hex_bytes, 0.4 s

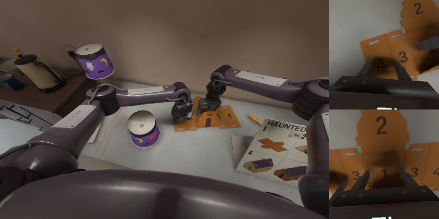R 258 588 391, 0 100 -5, 100 0 9, 82. L 104 589 363, 11 94 33, 95 0 -32, 60. Base. Camera 618, 0 81 58, 100 0 0

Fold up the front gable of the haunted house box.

6A371E81C7F080A6694EE5BB8577218327F975D741800800800
